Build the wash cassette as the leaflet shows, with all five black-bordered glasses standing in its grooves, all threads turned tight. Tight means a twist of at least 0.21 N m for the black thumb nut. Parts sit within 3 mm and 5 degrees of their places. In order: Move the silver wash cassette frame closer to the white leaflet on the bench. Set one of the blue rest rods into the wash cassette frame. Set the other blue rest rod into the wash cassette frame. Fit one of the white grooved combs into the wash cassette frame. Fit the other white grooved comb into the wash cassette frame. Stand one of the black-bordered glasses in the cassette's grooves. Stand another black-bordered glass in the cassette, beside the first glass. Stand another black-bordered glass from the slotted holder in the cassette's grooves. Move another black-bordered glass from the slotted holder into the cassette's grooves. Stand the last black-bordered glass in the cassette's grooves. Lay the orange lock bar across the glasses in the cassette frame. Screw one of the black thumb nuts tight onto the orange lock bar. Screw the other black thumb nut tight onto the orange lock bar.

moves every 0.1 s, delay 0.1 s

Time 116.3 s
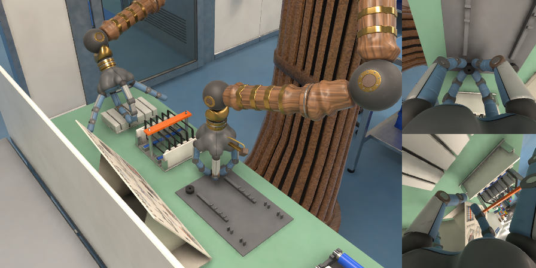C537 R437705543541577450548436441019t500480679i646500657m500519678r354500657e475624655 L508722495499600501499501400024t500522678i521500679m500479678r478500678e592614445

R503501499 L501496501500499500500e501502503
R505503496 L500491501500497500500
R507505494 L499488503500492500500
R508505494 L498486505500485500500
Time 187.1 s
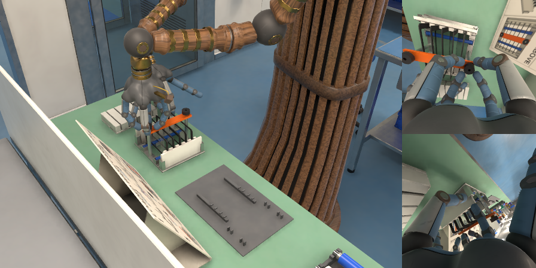C537 R468712561539575447545434440020t500480679i646500657m500520679r354500657e494624680 L455695519501600500512500401035t500528679i527500679m500473679r473501679e550630560

L501499500500446500500
L501499499500445500500
L501499500500445499500
L501499500499446499500
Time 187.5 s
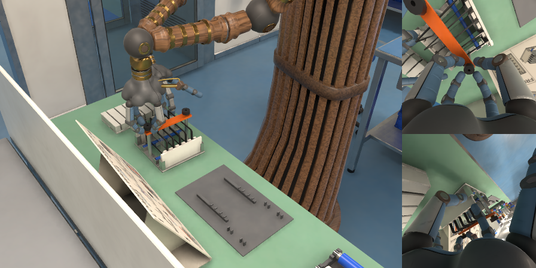C537 R468712561539575447545434440020t500480679i646500657m500520679r354500657e494624680 L455695519500600501580500440035t500528679i528500679m500473679r473501679e545624570

Rm498494497 L501499499499446499500
L501499499499445500500
L501499500499445500500
R501502500 L502499500500445500500
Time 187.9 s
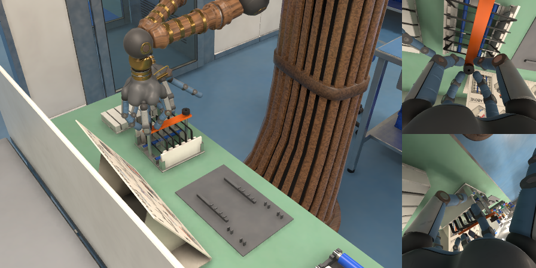C537 R468712561539575447545434440020t500480679i646500657m500520679r354500657e494624680 L455695519500600501598499519035t500528679i528500679m500473679r473501679e538613580

L502499499500445500500
R501503500 L501499499500446499500
L501499500500448499500
L501499500499448500500
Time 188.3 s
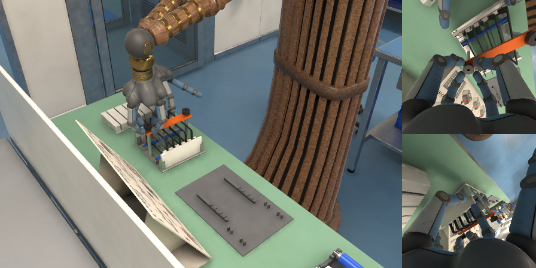C537 R468712561539575447545434440020t500480679i646500657m500520679r354500657e494624680 L455695519500600502552499586035t500528679i528500679m500473679r473501679e530602586

L502499500499448500500
L502499500500448500500
L501499500500449499500
L501499500500451499500
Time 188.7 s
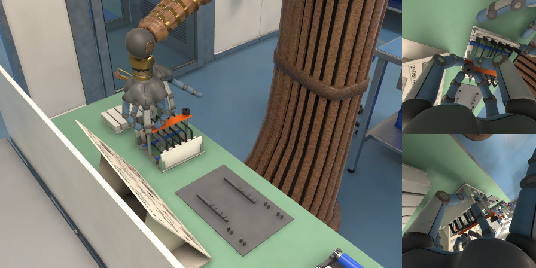C537 R468712561539575447545434440020t500480679i646500657m500520679r354500657e494624680 L455695519499600501475499597035t500528679i528500679m500473679r473501679e524591590

L501499500499453500500
L501499500499454500500
L501499500500454500500e494491500
L501499499500454500500e499500499
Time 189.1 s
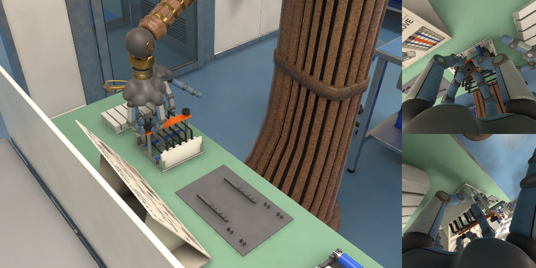C537 R468712561539575447545434440020t500480679i646500657m500520679r354500657e494624680 L455695519499600500417499555035t500528679i528500679m500473679r473501679e518582591

Rm498493498 L502500499500455500500e501502499
L501500500500455500500e500501499
L501500500500455500500t500497500i498500500m500502500r502499500e500502499
L501499500500460500500t500492500i492500500m500507500r508499500e506511499
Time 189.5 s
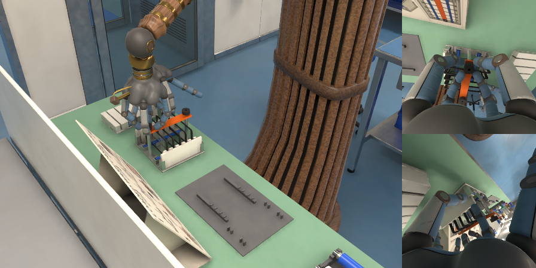C537 R468712561539575447545434440020t500480679i646500657m500520679r354500657e494624680 L455695519499600500401499489035t500528679i528500679m500473679r473501679e518582591

L501499500500468500500t500490500i491500500m500509500r509500500e513520499
L501500499500481500500t500496498i494500498m500505498r506500498e510517498
Lt500495496i492500495m500507496r507500495
Lr507500495
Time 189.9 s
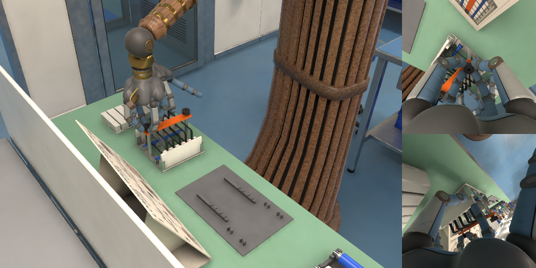C537 R468712561539575447545434440020t500480679i646500657m500520679r354500657e494624681 L455695519500600499417499445024t500522680i522500680m500478679r479500679e522588591

L501499500500500500500t500496498i494500497m500504498r505500497
Lt500497499i496500498m500502499r503500499
R501502500
L502499499500502500500t500497498r503501498
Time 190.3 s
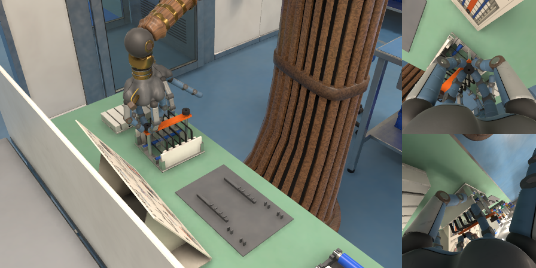C537 R468712561539575447545434440020t500480679i646500657m500520679r354500657e494624681 L455695519500600499417500444023t500522679i522500678m500479678r479500678e522588591

R501503500m499494497 L502499499500512500500e511517496
L502499499500524500500
L502499499500537500500
L501499500501548500500t500495498i494501497m501505497r506499497
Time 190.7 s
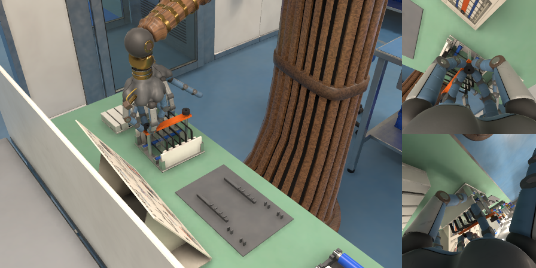C537 R468712561539575447545434440020t500480679i646500657m500520679r354500657e494624680 L455695519500600499408500460024t500522678i522500678m499479678r478501678e526593590

R501503500 L501499500501552501500i493501497r507499497
Rm498495498 L501499500501552501500
L501499500500553501500m501505498
L501499500500553500500i493502496
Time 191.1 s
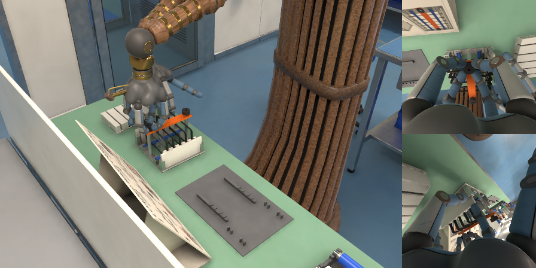C537 R468712561539575447545434440020t500480679i646500657m500519679r354500657e494624680 L455695519500600500406500534023t500522678i522499678m500479677r479500678e532603587

L501499499501553500500e515526483
L501499499501554500500
L502499500501555501500
L501499500501555501500
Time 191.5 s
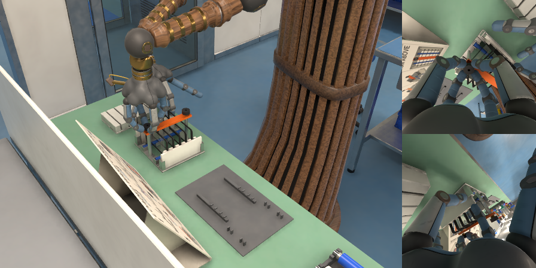C537 R468712561539575447545434440020t500480679i646500657m500520679r354500657e494624681 L455695519500600500460500592023t500522678i522500678m500479678r479500678e539614580

L501499500501555500500e513522475
L501499500501555500500
L501499500501554500500
L501499500501554500500m501506497e510517474
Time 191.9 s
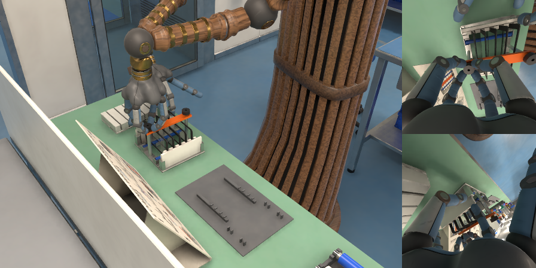C537 R468712561539575447545434440020t500480679i646500657m500520679r354500657e494624681 L455695519500600500542499591023t500521678i522500678m500478678r479500678e546624570

L501499500501555501500r506500497
L502499500501555501500
L502499500501554500500m502506497e506511477
L501499500501553500500
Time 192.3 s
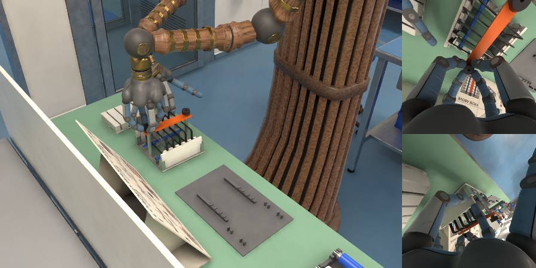C537 R468712561539575447545434440020t500480679i646500657m500520679r354500657e494624681 L455695519501600500595499530023t500521678i521499678m500478678r479500678e551631559

L501499500501552500500
L501499500501549500500e501502492
L502499500500548501500e499500499
L502499500500548501500e499499501
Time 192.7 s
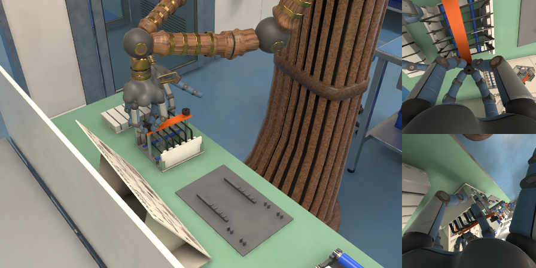C537 R468712561539575447545434440020t500480679i646500657m500520679r354500657e494624681 L455695519501600500589499454023t500521678i521500678m500479678r479500678e553634552

L501499500500547500500e498499500
L501499500500547500500i495502498e497499500
L502499500501548500500e498500501
L502499499501548500500e499499500
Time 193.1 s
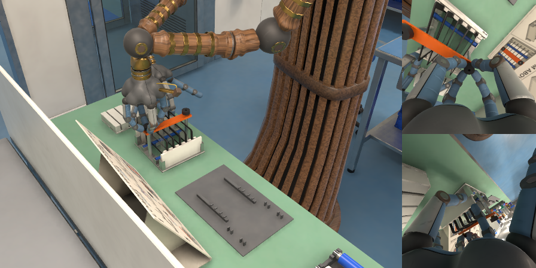C537 R468712561539575447545434440020t500480679i646500657m500520679r354500657e494624681 L455695519501600499535499406023t500522678i521500678m500479677r478500678e553634552

L501499499500547500500e499499500
L501499499500544501500t500497498i497501498m501503498r504499498e499499503
R501502500 L502499499500538501500t500499500i499500500m500501500r501500500
L501499499500528500500t500501500i501500500m500499500r499500500e499500499
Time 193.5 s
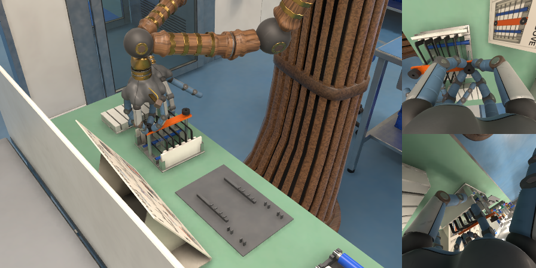C537 R468712561539575447545434440020t500480679i646500657m500520679r354500657e494624681 L455695519500600500465500406023t500522678i521501678m500479677r479501678e554635552

L501499499500513500500t500501500i501500500m500498500r498500500
L501499499500498500500t500502500i502500500m500497500r497499500
L501499499500483500500t500502500i502500500m500497500
Rm499495499 L501499499500469500500t500502500i502500500r498500500
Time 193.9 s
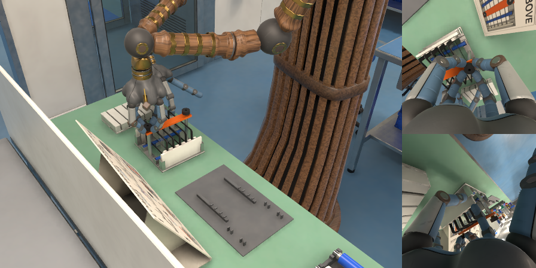C537 R468712561539575447545434440020t500480679i646500657m500520679r354500657e494624681 L455695519500600500445500417027t500524679i523501678m500478677r476501678e554635551

L501499500500457500500t500502500i503500500m500497501r498500500
L501500500499449500500t500502500r498500500
L501499500499445500500i503500501m500498501e489487522
L501499499500445500500m500498501r498500501
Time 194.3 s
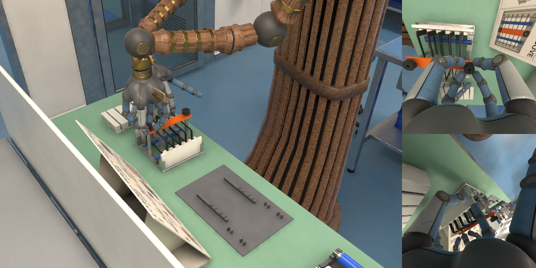C537 R468712561539575447545434440020t500480679i646500657m500520679r354500657e494624681 L455695519501600500502500400033t500527679i526500678m500474678r474501678e551631559

L501499499500445500500
Rm499495498 L501499499500445499500
L501499500500446499500
L501499500499446499500
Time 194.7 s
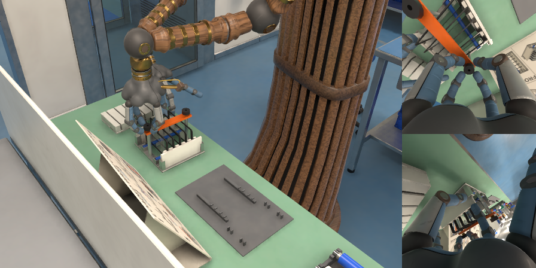C537 R468712561539575447545434440020t500480679i646500657m500520679r354500657e494624681 L455695519501600501576500435035t500527679i527500679m500473679r472501679e546624569

Rm498495498 L501499500499445499500
L501499500499445500500
R501502500 L501499499499445500500
Rm498495497 L502499499500446500500
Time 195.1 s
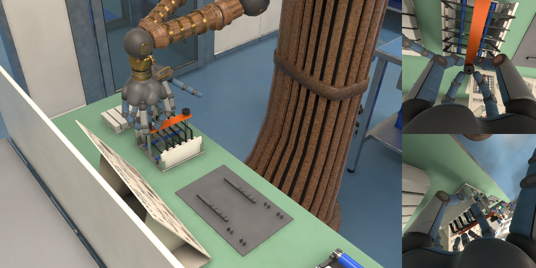C537 R468712561539575447545434440020t500480679i646500657m500520679r354500657e494624681 L455695519500600501599499513035t500527679i527500679m500473679r472500679e539614579

L502499499500446500500
L501499500500446499500
L501499501500447499500
L501499500499448499500
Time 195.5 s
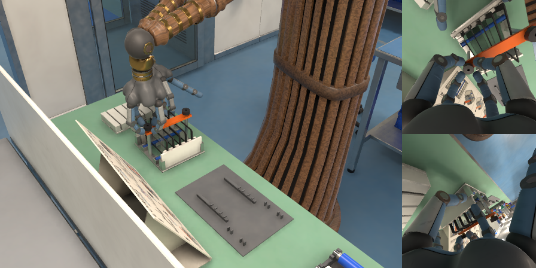C537 R468712561539575447545434440020t500480679i646500657m500520678r354500657e494624680 L455695519500600502557499582035t500527679i528500679m500473679r472501679e531602586

R501502500 L501499499499448500500
L501499500499448500500
Rm499495499 L502499500500449500500
L501499500500450500500
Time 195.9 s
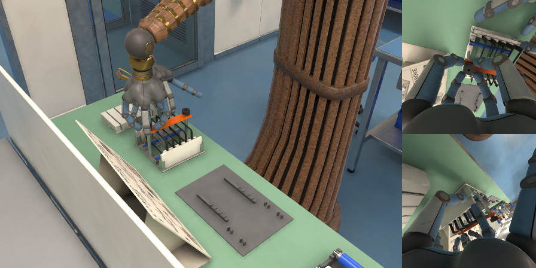C537 R468712561539575447545434440020t500480679i646500657m500520678r354500657e494624680 L455695519500600501481499598035t500527679i528500679m500473679r472500679e524592590

L501499499500451500500
L501499500500452500500
L501499500499453500500e493490500
L501499500499454499500e499498500
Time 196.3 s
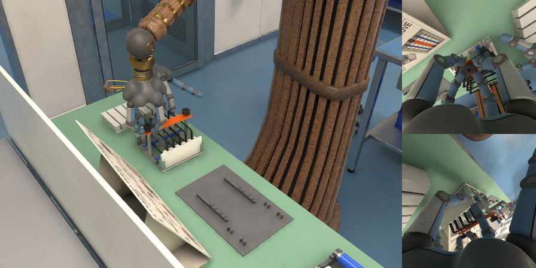C537 R468712561539575447545434440020t500480679i646500657m500520679r354500657e494624681 L455695519499600501419499559035t500527679i528500679m500473679r472501679e518582591

L502499500500454500500e500501499
L502499499500454500500e500501499
L501500500500455500500t500498500i498500500m500502500r502499500e500502499
L501500500500460500500t500493500i492500500m500508500r508499500e506511499
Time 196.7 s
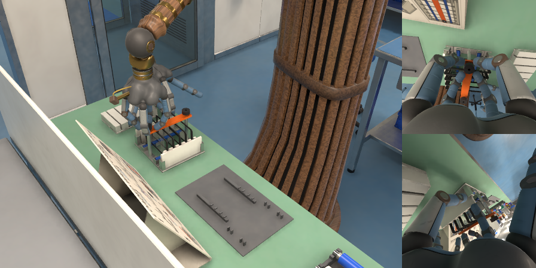C537 R468712561539575447545434440020t500480679i646500657m500520679r354500657e494624680 L455695519499600500400499492035t500527679i528500679m500473679r472501679e518582591

L501499500500467500500t500491500i491500500m500509500r509500500e512521498
L501499499500480500500t500496498i494500497m500506497r506500497e510518497
L502500500500493500500t500495496i492499495m500508495r508500495
Rm498496498
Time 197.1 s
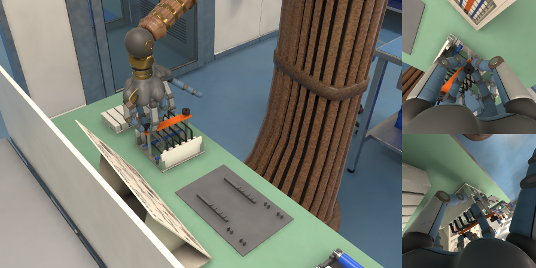C537 R468712561539575447545434440020t500480679i646500657m500520679r354500657e494624681 L455695519500600499416500446024t500522680i522501680m500479679r478500679e522588591

Li494499497m500505498r505500498
L501498499t500497499i496499498m500502499r503500499
L501498499500510500500e509516496
L501499500500523500500m500503498r504500498
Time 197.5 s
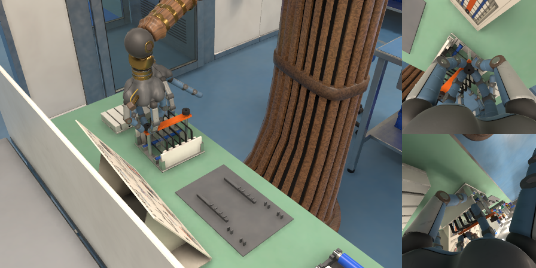C537 R468712561539575447545434440020t500480679i646500657m500520679r354500657e494624681 L455695519500600499415500447024t500522678i522500678m500479678r478500678e522588591

L502499500500537501500i495501498m501504498
R501503500 L502499499501547501500t500496498i494501497m501505497r505500497
L501499499501551500500t500495497i493501496m501506497r506500496
L501499500500552500500
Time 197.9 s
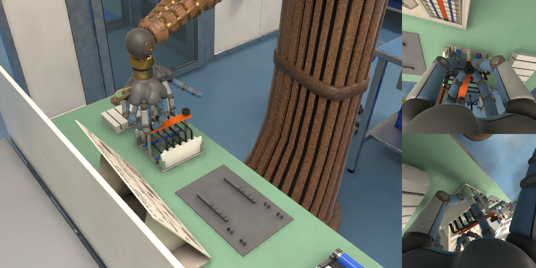C537 R468712561539575447545434440020t500480679i646500657m500520679r354500657e494624681 L455695519499600499400499494024t500522678i522500678m499479678r479500678e529598589

Rm499495498 L501499500500552501500r506499497
L501498500501552500500i493501497
L501498500501553500500t500496498
L501499500501554501500e516526481
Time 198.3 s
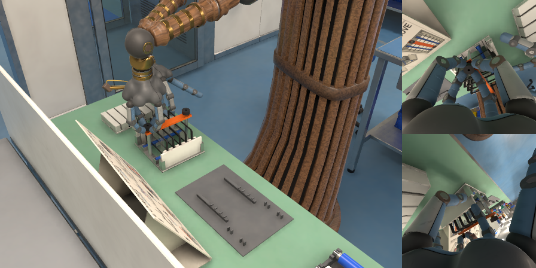C537 R468712561539575447545434440020t500480679i646500657m500520679r354500657e494624681 L455695519500600500433500574023t500522678i522500678m500479678r479500678e535608584

L501499500501555501500
L502499500501555500500i493502496m501506497
L501499500501554500500
L501499500501554500500e513521474
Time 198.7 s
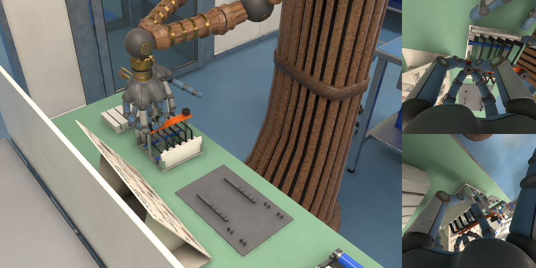C537 R468712561539575447545434440020t500480679i646500657m500520679r354500657e494624681 L455696519500600500510500599023t500522678i522500678m500479678r479499678e542619576

L502498500501555501500
L502499500501555501500i493502497
Rm498495499 L501499500501555500500
L501498500501555500500m501507497e507513474
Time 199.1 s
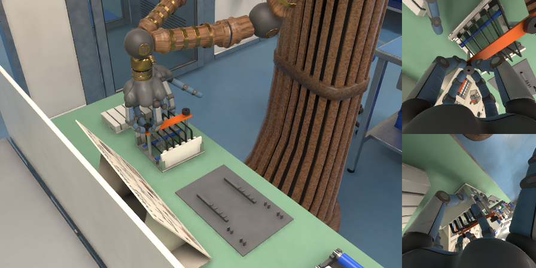C537 R468712561539575447545434440020t500480679i646500657m500520679r354500657e494624681 L455696519500600501581499559023t500521678i521500678m500478678r479499678e549628565

L501499500501554500500r506501497
Rm498494498 L501499500501553500500
L502499500501551501500
L502499499501549501500r507500497e502505490
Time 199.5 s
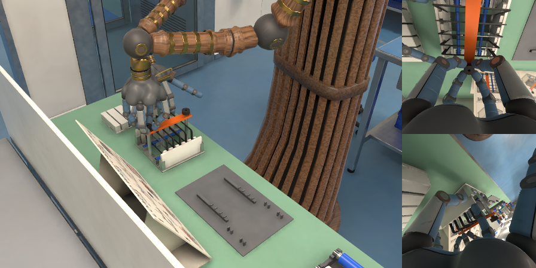C537 R468712561539575447545434440020t500480679i646500657m500520679r354500657e494624681 L455696519501600500598499481023t500521678i521500678m499479678r478500678e552633555

L502499499500548500500e499501497
L501499499500547500500m503507497e498499500
L501499500500547500500e498499500
R501502499 L501499499500547500500e498499501
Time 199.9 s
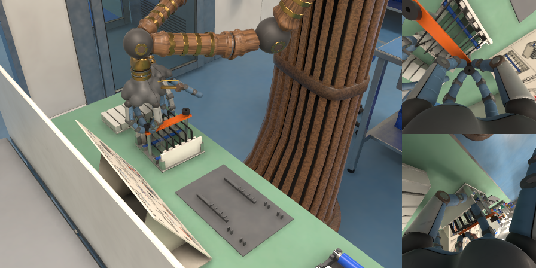C537 R468712561539575447545434440020t500480679i646500657m500520679r354500657e494624681 L455696519501600500560499420023t500522678i521500678m499479678r478500678e553634552

L502499499501547500500i495502497m502506497r507499497e499499501
L502499499501547500500e499500500
L501499499500548501500e499500500
L501499499500545501500t500497499i496501498m501503498r505499498e499499503
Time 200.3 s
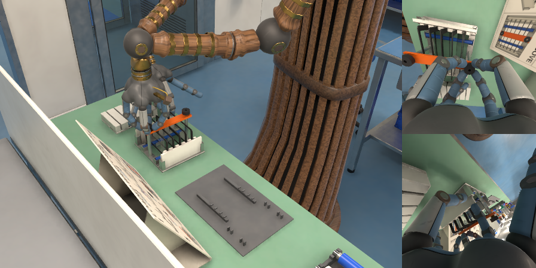C537 R468712561539575447545434440020t500480679i646500657m500520679r354500657e494624681 L455696519501600500492500400023t500522678i521501678m499480678r478500678e553635551

L501499499500538500500t500499500i499500500m500501500r501500500e498498503
L501499499500529500500t500501500i500499500m500499500r499500500
R501503500 L501499499500515500500i501500500m500498500r498500500
L501499499500500501500t500502499i502500499m500497500r497499500
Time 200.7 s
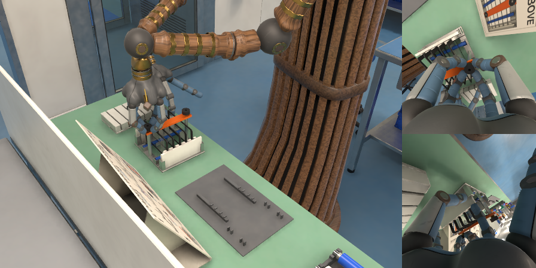C537 R468712561539575447545434440020t500480679i646500657m500519679r354500657e494624680 L455696519501600500443500418025t500524679i522501678m499479678r477501678e554635551

L501499499500484501500t500502499i502500499m500497500r497499500
Rm498495498 L501499499500470500500t500502500i502500500
L500499499500457500500i503500500m500497500r498500500
L500499500500449500500t500501501i503500501m500497501r498500500
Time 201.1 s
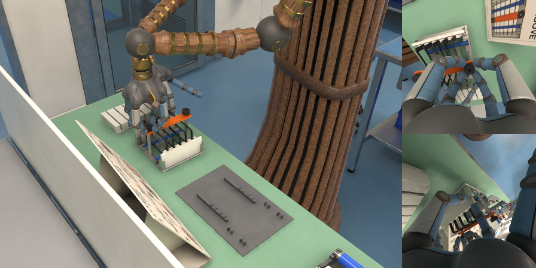C537 R468712561539575447545434440020t500480679i646500657m500519679r354500657e494624681 L455695519500600500471500404030t500526678i524501678m499476678r474500678e553634553

L501499499500446499500t500501501i503499501
Rm498495498 L501499499499445499500m501498501e487485522
L501499500499445499500t500501500
L501499500500446500500
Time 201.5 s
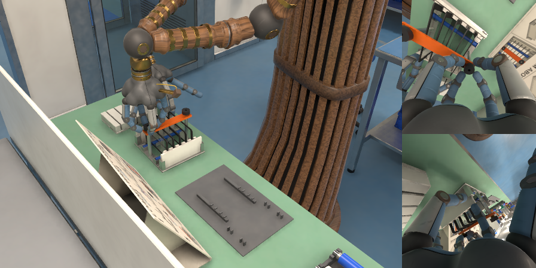C537 R468712561539575447545434440020t500480679i646500657m500520679r354500657e494624680 L455696519501600500551500414034t500527679i527500678m500473679r473500678e549628563

L502499500500446500500
Rm498496498 L501499500499445500500
L501499499499445499500
L501499499500445499500
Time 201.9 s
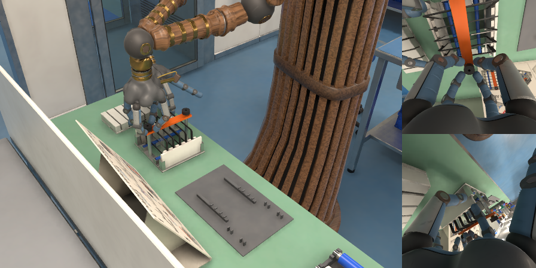C537 R468712561539575447545434440020t500480679i646500657m500520679r354500657e494624680 L455696519500600501598500480035t500528679i527500679m500473679r473500678e543620574

L501499499500445500500
Rm498495498 L501499500499446500500
L502499500499446499500
L501499500500446499500
